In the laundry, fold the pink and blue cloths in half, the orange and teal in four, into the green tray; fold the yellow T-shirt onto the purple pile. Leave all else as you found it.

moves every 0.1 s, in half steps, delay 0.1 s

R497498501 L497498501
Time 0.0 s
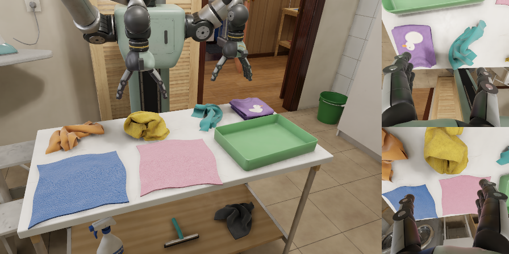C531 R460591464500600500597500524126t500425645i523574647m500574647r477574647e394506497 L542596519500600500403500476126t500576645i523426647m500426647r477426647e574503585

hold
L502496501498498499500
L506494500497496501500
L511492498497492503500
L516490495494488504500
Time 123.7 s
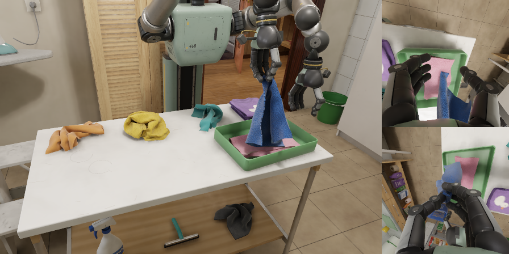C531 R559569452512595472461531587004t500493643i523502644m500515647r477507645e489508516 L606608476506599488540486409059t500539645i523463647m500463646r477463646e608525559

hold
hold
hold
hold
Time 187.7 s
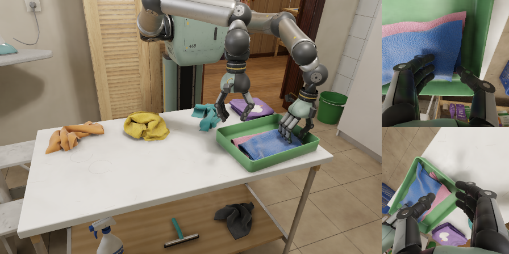C531 R537603451506599488407510535041t500470645i523528647m500528647r477528647e471523500 L597631465492600496596508527044t500532645i523470647m500470647r477470647e592547543

L498500504
L498502504
hold
L499500506
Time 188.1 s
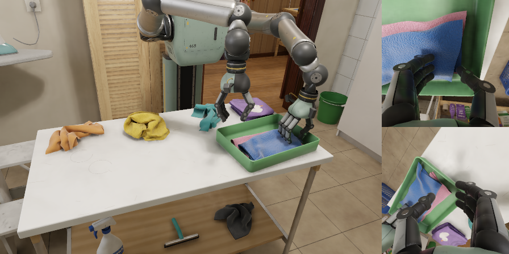C531 R537603451506599488407510535041t500470645i523528647m500528647r477528647e471523500 L597631465492600497596508527045t500532645i523470647m500470647r477469647e591547543

L499500506
hold
hold
L499500506
hold
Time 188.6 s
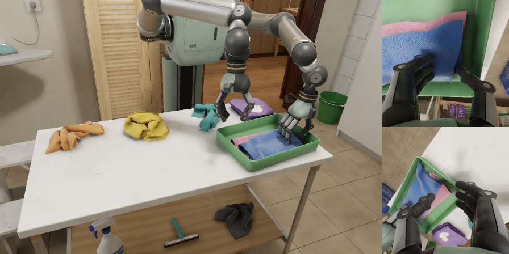C531 R537603451506599488407510535041t500470645i523528647m500528647r477528647e471523500 L597632465492600497596508527045t500532645i523470647m500470647r477469647e592548543

L500502504
hold
hold
hold
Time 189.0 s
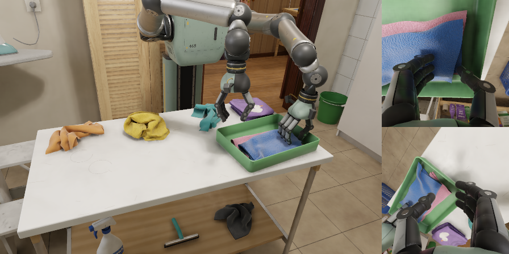C531 R537603451506599488407510535041t500470645i523528647m500528647r477528647e471523500 L597632465492600497596508527045t500532645i523470647m500470647r477469647e591548543

Lt500499500r500501500
L497498505
Li500501500m500501500
L495498504t500494499i500504499m500504499r500503499
Lt500489498i500507499m500506499r500506499
L495500504t500486496i500508498m500508498r500507498
L495498504t500488497i500507499m500507499r500507499
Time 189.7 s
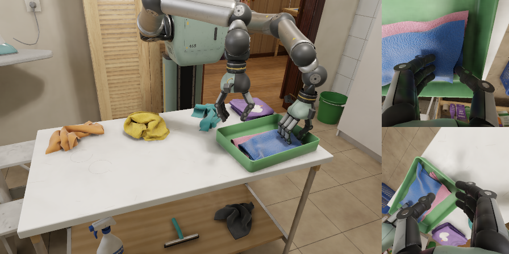C531 R537603451506599488407510535041t500470645i523528647m500528647r477528647e471523500 L596632465492600497596508527037t500527644i523473646m500473646r477472646e591548542

L495498504t500491498i500506499m500506499r500506499
Lt500497500r500504500
L497500505t500500501i500502500m500502500
Lt500503502i500500501m500500501r500500501
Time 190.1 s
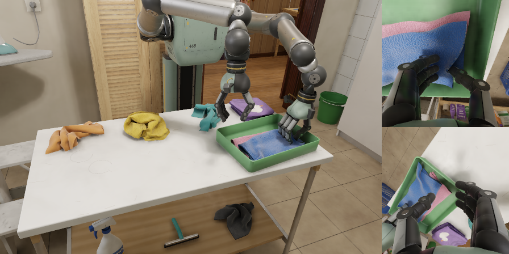C531 R537603451506599488407510535041t500470645i523528647m500528647r477528647e471523500 L596632465492600497596508527018t500516642i523481645m500480645r477480645e591548542

L497498505t500506502i500497501m500497501r500497501
Lt500508502i500495501m500496501r500496501
Lt500507502m500496501
hold
hold
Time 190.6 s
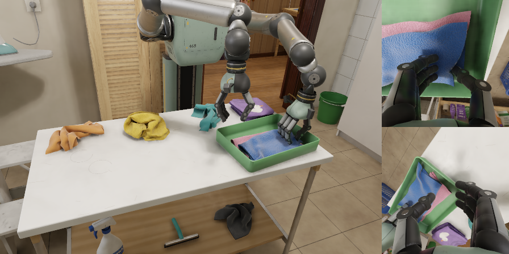C531 R537603451506599488407510535041t500470645i523528647m500528647r477528647e471523500 L595632464492600497596508527027t500522644i523478646m500478646r477477646e591548542

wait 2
Lt500499500i500501500m500501500r500501500
L497500505t500498500m500502500
L495498504m500501500
L493498505t500493498i500503499m500503499r500503499
L494498503t500488496i500505499m500506498r500505499
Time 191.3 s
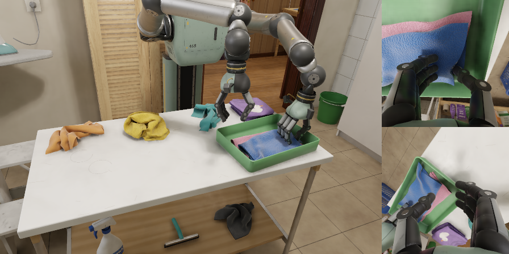C531 R537603451506599488407510535041t500470645i523528647m500528647r477528647e471523500 L595632464492600497596508527028t500524645i523477646m500478646r477477646e590548542

L494498503t500487496i500506499m500507499r500506499
Li500505499m500505499r500505499
L495498504t500493498i500505499m500504499r500505499
L495498504t500495499i500504500m500504500r500504500
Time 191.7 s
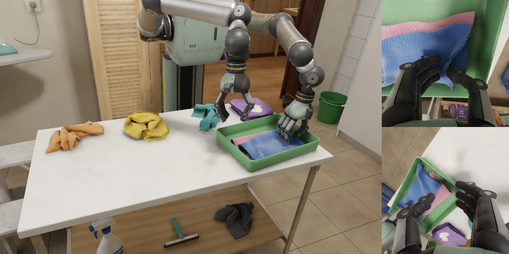C531 R537603451506599488407510535041t500470645i523528647m500528647r477528647e471523500 L594632464492600497596508527010t500512641i523483645m500484645r477483645e590548542

L494498506i500504500m500504500r500504500
Lt500497500i500503500r500503500
L497498505t500497499i500504499m500504499r500503499
Lt500496499r500503499
L495498504i500503500m500504499r500503500
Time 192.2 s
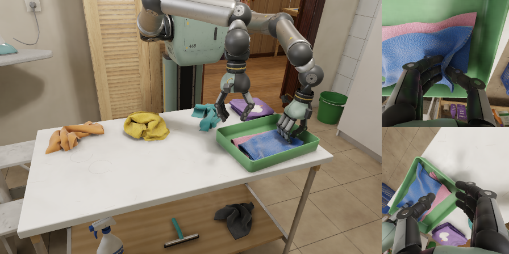C531 R537603451506599488407510535041t500470645i523528647m500528647r477528647e471523500 L593632464492600497596508527003t500508641i523488645m500488645r477488645e589548542

Lt500496499
L497498505t500496499
Lt500495499i500502500m500505499r500502500
L497496505
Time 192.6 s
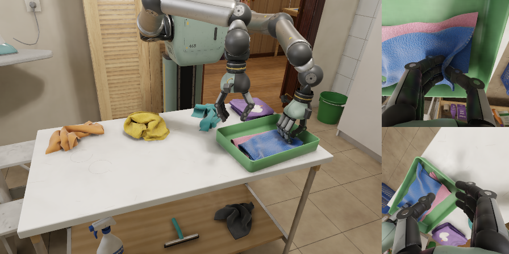C531 R537603451506599488407510535041t500470645i523528647m500528647r477528647e471523500 L592632464492600497596508527002t500507641i523491645m500487645r477491645e589548542

Lm500506499
Lt500494498i500502500m500507499r500502500
Lm500507498
Lm500508498
Lt500493497i500502499r500502499
hold
L501492507
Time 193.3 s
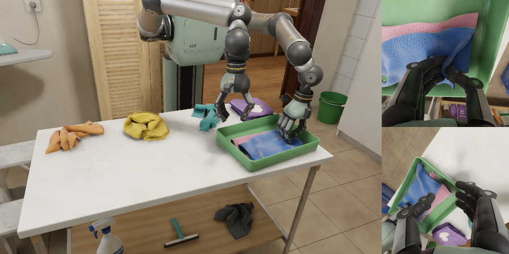C531 R537603451506599488407510535041t500470645i523528647m500528647r477528647e471523500 L592631464492600497596508527002t500507643i523493645m500488647r477493644e589548542

L502482510i500502500r500501500
L501476514
L501474519t500493497m500509497
L501480523500494500500t500493497r500501500
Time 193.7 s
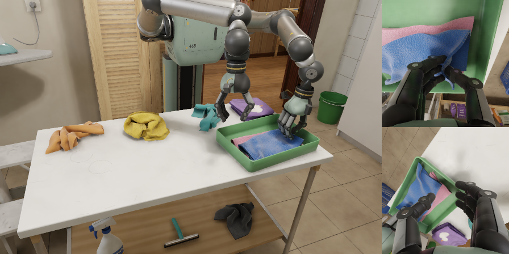C531 R537603451506599488407510535041t500470645i523528647m500528647r477528647e471523500 L593628465492600496596508527002t500506642i523495645m500487647r477494644e591545543

L497486526502490501500t500493497
L498490529502488501500t500493497r500501500
L497490530502488501500i500501500e531486519
L497492535502486501500t500493497r500501500e532476524
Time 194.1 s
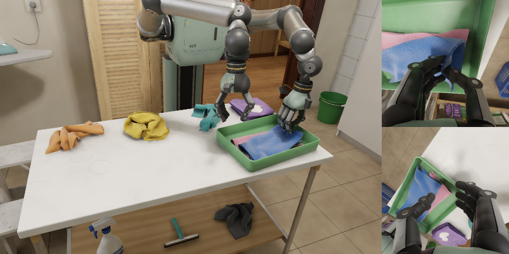C531 R537603451506599488407510535041t500470645i523528647m500528647r477528647e471523500 L592625469492600496594508533001t500506642i523495645m500487647r477495644e598541547

L494494537502486501500
L494496533502490501500m500511497
L496498525502492501500r500501500
Lt500493497i500502499m500511496
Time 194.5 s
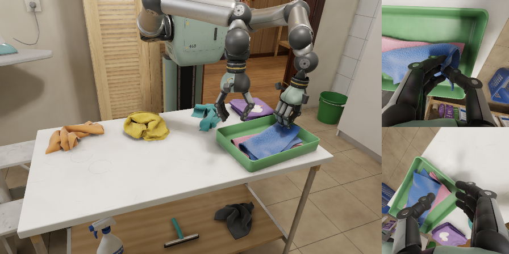C531 R537603451506599488407510535041t500470645i523528647m500528647r477528647e471523500 L591624477492600496590508542001t500506643i523495645m500487648r477495644e606537552

L499498506t500492496
Lm500511496
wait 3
L500498500
hold
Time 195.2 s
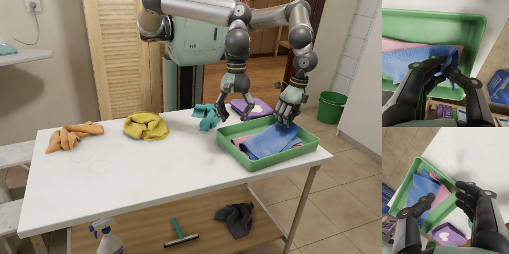C531 R537603451506599488407510535041t500470645i523528647m500528647r477528647e471523500 L591624478492600497590509544001t500506643i523496644m500487648r477496644e608537553

hold
hold
L495502502
L491508500
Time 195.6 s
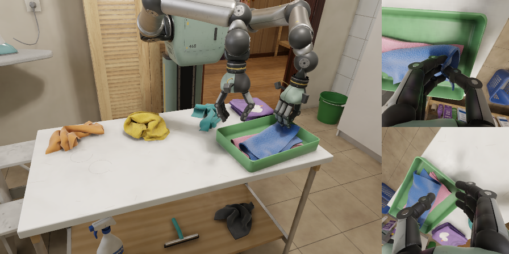C531 R537603451506599488407510535041t500470645i523528647m500528647r477528647e471523500 L591624477492600497590509544001t500506643i523496644m500487648r477496644e607537553

L490514497
L490516493
L491518491499502497500
L494516490500504496500
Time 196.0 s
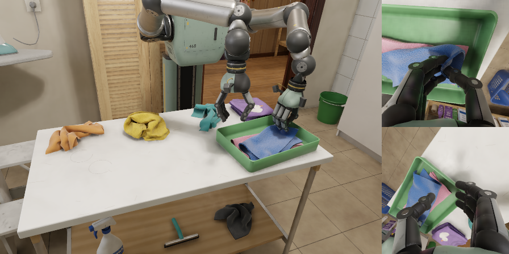C531 R537603451506599488407510535041t500470645i523528647m500528647r477528647e471523500 L589627476492600497590508543001t500506643i523496644m500487648r477496644e606539552

L496512491502506496500
L498508492502504496500
hold
L499500502
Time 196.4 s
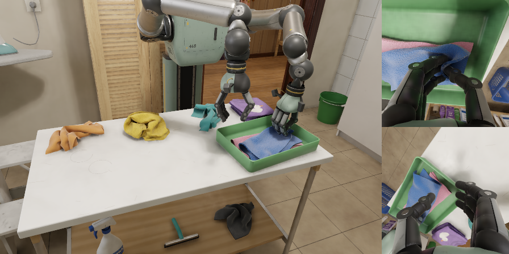C531 R537603451506599488407510535041t500470645i523528647m500528647r477528647e471523500 L589630473495600498591505541001t500506643i523496644m500487648r477496644e601541548

L501498503
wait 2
Lt500495498i500499500m500509497r500499500
L502498505t500502501i500496502m500505498r500496502
L503498506t500507502i500492502m500501499r500492502
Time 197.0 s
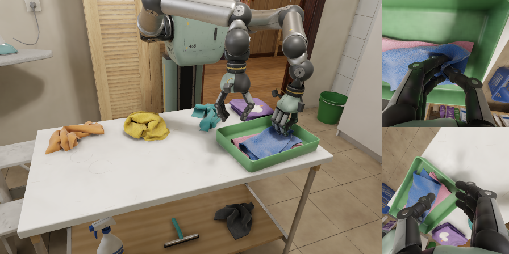C531 R537603451506599488407510535041t500470645i523528647m500528647r477528647e471523500 L589630473495600498591505541001t500506643i523496644m500487648r477496644e600541548

L506498506i500494502m500502499r500494502
L506498506t500510502i500493501m500499499r500493501
L506498506t500507501i500498500m500500499r500498500
L504498505t500506500i500496500m500497499r500496500
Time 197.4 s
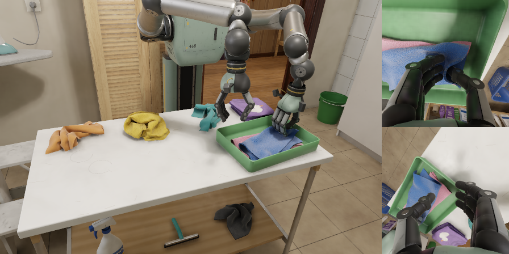C531 R537603451506599488407510535041t500470645i523528647m500528647r477528647e471523500 L590630474495600498591505541007t500512645i523489646m500488647r477489647e601541548

L504498505t500501500i500498500m500498500r500499500
L505498507t500503500i500495500m500495500r500495500
L505498507t500501500i500497500m500497500r500497500
L506498506t500505500i500495500m500495500r500495500
